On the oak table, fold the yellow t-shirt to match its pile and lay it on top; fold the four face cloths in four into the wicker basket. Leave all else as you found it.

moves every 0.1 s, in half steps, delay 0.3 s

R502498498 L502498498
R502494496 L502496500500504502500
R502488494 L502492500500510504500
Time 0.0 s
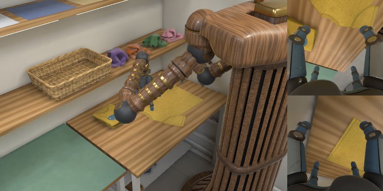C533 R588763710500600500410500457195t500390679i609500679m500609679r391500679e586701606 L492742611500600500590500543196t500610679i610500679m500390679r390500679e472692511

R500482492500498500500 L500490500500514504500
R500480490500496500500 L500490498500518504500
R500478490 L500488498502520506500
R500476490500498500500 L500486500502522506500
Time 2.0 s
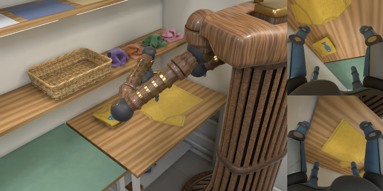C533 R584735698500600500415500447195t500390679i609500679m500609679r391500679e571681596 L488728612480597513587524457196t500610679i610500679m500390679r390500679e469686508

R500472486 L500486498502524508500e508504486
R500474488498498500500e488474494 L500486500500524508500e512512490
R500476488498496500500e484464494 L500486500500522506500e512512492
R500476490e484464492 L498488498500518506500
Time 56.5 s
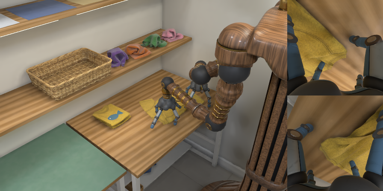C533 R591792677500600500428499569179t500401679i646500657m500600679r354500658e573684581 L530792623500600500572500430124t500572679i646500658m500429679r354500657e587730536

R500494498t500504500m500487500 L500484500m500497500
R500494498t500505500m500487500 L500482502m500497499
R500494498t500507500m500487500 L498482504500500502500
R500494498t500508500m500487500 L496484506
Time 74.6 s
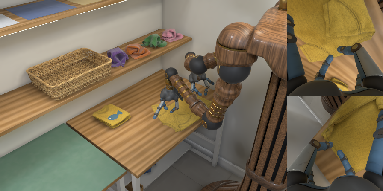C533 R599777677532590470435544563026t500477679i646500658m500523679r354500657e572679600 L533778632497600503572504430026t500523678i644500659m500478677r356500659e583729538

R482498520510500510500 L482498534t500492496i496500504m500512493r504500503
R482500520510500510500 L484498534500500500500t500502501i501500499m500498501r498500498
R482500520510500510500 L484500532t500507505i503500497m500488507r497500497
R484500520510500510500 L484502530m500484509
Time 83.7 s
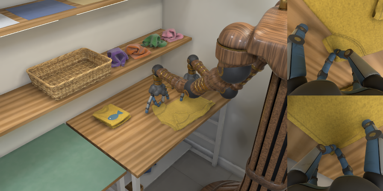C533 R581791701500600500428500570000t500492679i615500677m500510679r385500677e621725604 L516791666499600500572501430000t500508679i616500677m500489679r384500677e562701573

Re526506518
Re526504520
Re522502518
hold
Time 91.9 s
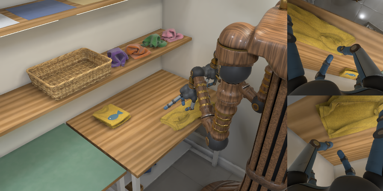C533 R600761682476595521409470528027t500477679i646500657m500523679r356500659e665739586 L558761617483597519532523408026t500523679i646500657m500477679r354500657e584738510

R498494498
hold
L500500498
R500500498500498500500 L498500496
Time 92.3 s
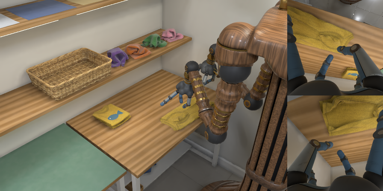C533 R598757684481597518405477522027t500477679i646500657m500523679r356500659e656737591 L555757618488599512526515405026t500523679i646500657m500477679r354500657e584736519

R502504496500494498500 L490500486
R504506494500492496500 L482502474500502498500e504504488
R504506494500490498500 L480500472e514502490
R504504494500490498500 L484500476e520500494
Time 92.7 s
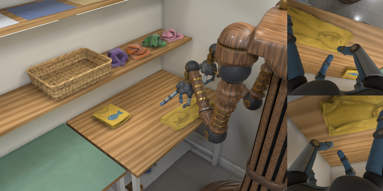C533 R598757684481597517405477522027t500477679i646500657m500523679r356500659e655737591 L555757618487598512527515405026t500523679i646500657m500477679r354500657e584736519

R504504494500492498500 L486500478498500500500e520500498
R504506496500492498500 L486500476e518500498
R504506496500490498500 L482500474e520500496
R506508494500490496500 L478502472498502500500e522500496
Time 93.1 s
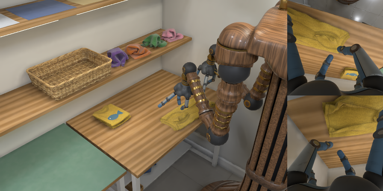C533 R599758683482597516403480515027t500477679i646500657m500523679r356500659e656738591 L551757613489599512526514404026t500523679i646500657m500477679r354500657e587736517

R506508492500488496500 L478502468e522500498
R506510492498486496500 L476500464498502500500e524500496
R506512492498484496500 L470500458e526498496
R508514492498482496500 L466504452498502498500e528496498
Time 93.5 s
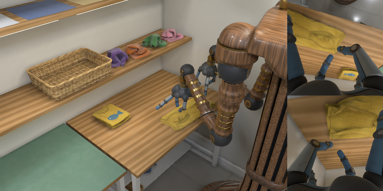C533 R600760683483597514402482508027t500477679i646500657m500523679r356500659e657738590 L547758608489599511525513404026t500523679i646500657m500477679r354500657e591737515

R510518490500480494500 L462504444e532496500
R510520490500476494500 L456506436496502498500e534496502
R510522490498474492500 L454506430e540492512
R510524490498474492500 L452506428496502500500e550486524
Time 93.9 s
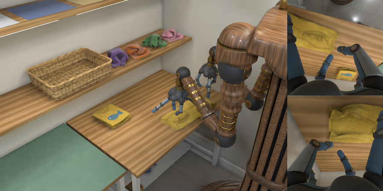C533 R601763681484598511401485496027t500477679i646500657m500523679r356500659e657738590 L541758599490599510523512404026t500523679i646500657m500477679r354500657e595737513

R508524490498474492500 L452506426496502500500e552482538
R510524490498472492500 L454508422496502498500e546478546
R508524492498472494500 L454508420496502498500e536476552
R508522492498474494500 L454508418494502500500e526476558
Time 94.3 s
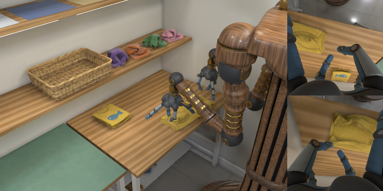C533 R603769679488599507403490477027t500477679i646500657m500523679r356500659e658738590 L531760585492599509521511403026t500523679i646500657m500477679r354500657e605735514

R506522492498476492500 L454508418494502500500e518476562
R506522492498476494500 L456508416496502500500e506474564
R504520494500478494500 L460510416496502498500e498472566
R504520494500480494500 L462512416496502498500e488472568
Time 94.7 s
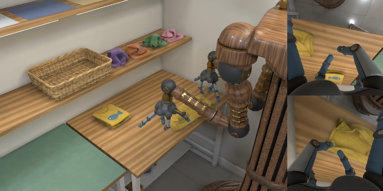C533 R605774678492600503410494457027t500477679i646500657m500523679r356500659e659738589 L521762568494600507519508402026t500523679i646500657m500477679r354500657e614730525

R504518494500482494500 L464510418496502500500e480472570
R504516494498482496500 L464510418496502500500e470472568
R502514496498484496500 L468510420496502500500e460476560
R502510496500488496500 L470510422496502500500e454480550
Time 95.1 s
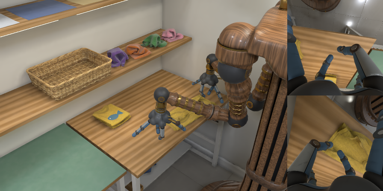C533 R607780677496600501418498442027t500477679i646500657m500523679r356500659e659738589 L512764550497600505516506401026t500523679i646500657m500477679r354500657e614724539

R502506496500492498500 L472510426496502500500e450482546
L474510428496502500500e446482542
L476510434496500500500e444480540
L478508438496500500500e446488524
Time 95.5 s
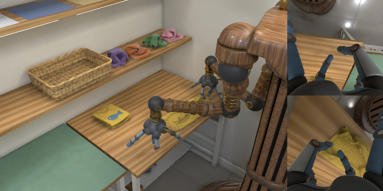C533 R607783676500600500426500433027t500477679i646500657m500523679r356500659e659738589 L506767533498600504513504401026t500523679i646500657m500477679r354500657e606719552

L480508442496502500500e456506498
L482508446e466518480
L484506452498502500500e466508490
L488506458e462494508
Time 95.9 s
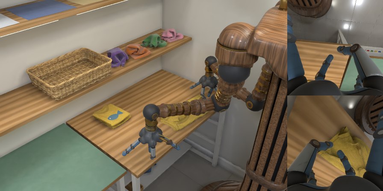C533 R607784676500600499427499432027t500477679i646500657m500523679r356500659e659738589 L501770519499600502512502401026t500523679i646500657m500477679r354500657e595716560

L492504474498500500500e472492512
hold
hold
L502498498500500500500
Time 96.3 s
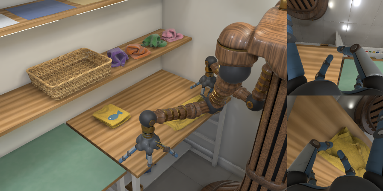C533 R607783676500600499427500432027t500477679i646500657m500523679r356500659e659738589 L497771508500600500510500401026t500523679i646500657m500477679r354500657e587717558

hold
hold
R500504498
R498510500
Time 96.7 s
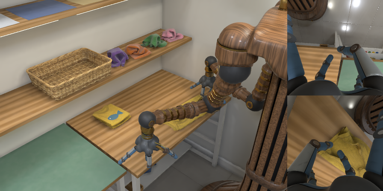C533 R607784676500600499427500432027t500477679i646500657m500523679r356500659e659738589 L497771507500600500510500401026t500523679i646500657m500477679r354500657e585717559

R498516500
R498518500
R498520500
R498520500
